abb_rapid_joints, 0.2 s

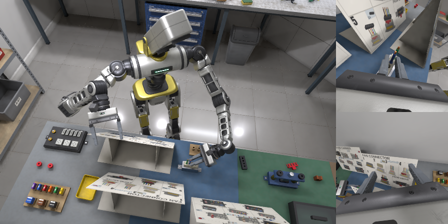R joints 64 65 -18 125 -117 99 40, 455 -331 419, 82 -4 -57, -5 -100 0, 89. L joints 52 18 -41 58 -84 79 -76, 546 33 101, -7 -83 -55, -100 8 1, 17. Torso joints 466. Base. Camera 895 -248 1229, -51 19 -84, 31 95 3
T_ROB_R: MoveAbsJ [63.9,65.0,-17.6,125.1,-116.5,99.4,40.5], vmax, fine, tool0;
T_ROB_R: g_MoveTo 88.8;
T_ROB_L: MoveAbsJ [52.4,17.7,-41.4,57.5,-83.7,78.6,-75.8], vmax, fine, tool0;
T_ROB_L: g_MoveTo 16.9;
Set_torso [466.2];
Set_base [0.0,0.0,0.0];

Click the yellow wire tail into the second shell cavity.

T_ROB_L: MoveAbsJ [52.5,17.8,-41.5,57.8,-83.8,78.5,-75.6], vmax, fine, tool0;
Set_base [-0.2,0.0,0.0];
